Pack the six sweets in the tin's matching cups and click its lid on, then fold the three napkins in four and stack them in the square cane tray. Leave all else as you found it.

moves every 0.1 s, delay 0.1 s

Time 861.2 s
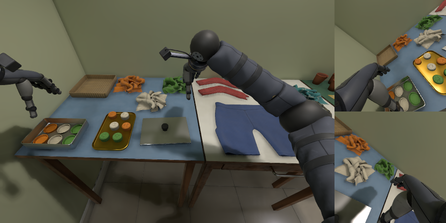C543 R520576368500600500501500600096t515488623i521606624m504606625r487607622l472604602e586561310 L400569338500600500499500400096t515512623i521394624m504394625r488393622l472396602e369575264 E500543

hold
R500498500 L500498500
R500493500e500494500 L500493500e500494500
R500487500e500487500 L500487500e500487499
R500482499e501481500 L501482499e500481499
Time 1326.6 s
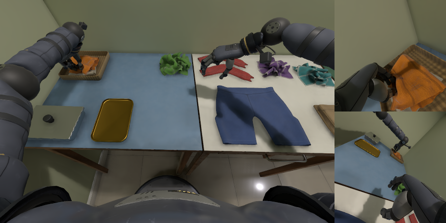C557 R547597360487599504404486526060t515509624i524584625m507584626r490540566l479539559e620544289 L382619396501600504600500491013t515467624i524439625m506439625r490460566l479461559e405561311 E500557

L501506500
L500503500
hold
hold
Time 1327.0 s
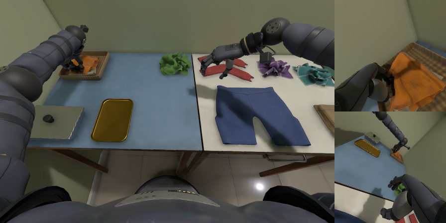C557 R547597360487599504404486526060t515509624i524584625m507584626r490540566l479539559e620544290 L382621395500600504600500491013t515467624i524439625m506439625r490460566l479461559e405562311 E500557

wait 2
Lt500508500i500492500m500491500
Lt500517500i500483500m500483500
Lt500524500i500479500m500480500
Lt500527500i500473500m500477500
Lt500527500i500473500m500473500
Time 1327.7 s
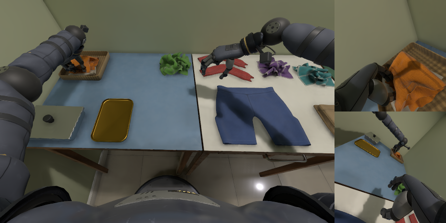C557 R547597360487599504404486526060t515509624i524584625m507584626r490540566l479539559e620544290 L382621395500600504600500491049t515486625i524421625m506421625r490460566l479461559e405562311 E500557

Lt500520499i500479499m500478500
Lt500512498i500487498
Lt500504499i500495499
Li500499500
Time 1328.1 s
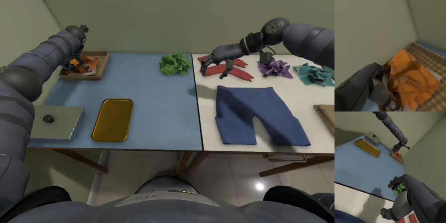C557 R547597360487599504404486526060t515509624i524584625m507584626r490540566l479539559e620544290 L382621395500600504600500491096t515509624i524396625m506397625r490460566l479461559e405562311 E500557

Lm500499500
hold
hold
L501500500
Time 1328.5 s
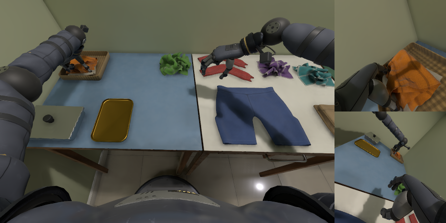C557 R547597360487599504404486526060t515509624i524584625m507584626r490540566l479539559e620544290 L382621395500600504600500491096t515510624i524396625m506396625r490460566l479461559e405562311 E500557

hold
L501500499
hold
L500500499
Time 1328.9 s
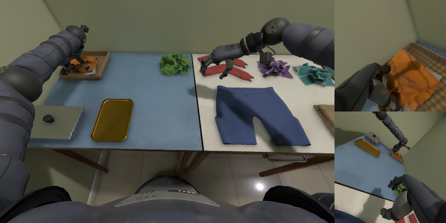C557 R547597360487599504404486526060t515509624i524584625m507584626r490540566l479539559e620544290 L383621395500600504600500491096t515510624i524396625m506396625r490460566l479461559e405562310 E500557

hold
hold
L501500499
hold
hold
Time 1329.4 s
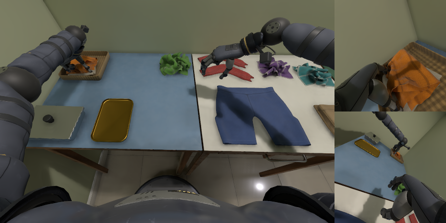C557 R547597360487599504404486526060t515509624i524584625m507584626r490540566l479539559e620544290 L383621395500600504600500491096t515510624i524396625m506396625r490460566l479461559e404562310 E500557

hold
L500500499
L501500499
hold
hold
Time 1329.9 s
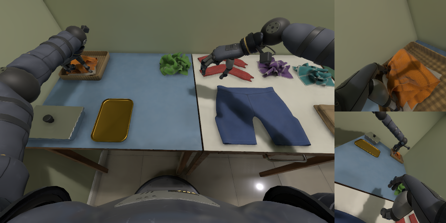C557 R547597360487599504404486526060t515509624i524584625m507584626r490540566l479539559e620544290 L383621395500600504600500491096t515510624i524396625m506396625r490460566l479461559e404562310 E500557

L501500499
hold
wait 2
L501500499
hold
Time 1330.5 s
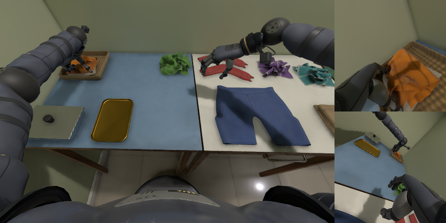C557 R547597360487599504404486526060t515509624i524584625m507584626r490540566l479539559e620544290 L384621395500600504600500491096t515510624i524396625m506396625r490460566l479461559e403562310 E500557

hold
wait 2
L502499500t500490501i500510501m500508500
L503499500t500486501i500513501m500512500
L504500500t500487500i500512500m500512500
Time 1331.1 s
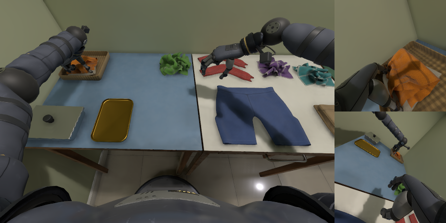C557 R547597360487599504404486526060t515509624i524584625m507584626r490540566l479539559e620544290 L384621394500600504600500491090t515505625i524402626m506400625r490460566l479461559e403562310 E500557

L504500500t500491500i500509500m500511500
L503500500t500491500i500504500m500506500r500500499l500500499
L503500499t501478499i499511500m500512499r500500497l500500497
L503500499t501473497i499513499m500513498l501500497
